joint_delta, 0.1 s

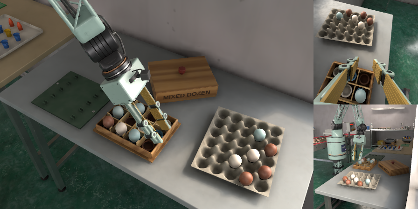R joints 33 47 110 -91 25 -45, 660 -586 110, 6 -55 -83, -99 -13 1, 50. Torso joints 230. Base. Camera 129 -903 876, 59 36 -72, 53 -85 1

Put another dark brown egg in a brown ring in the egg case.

R534518445534487427500 B500500500
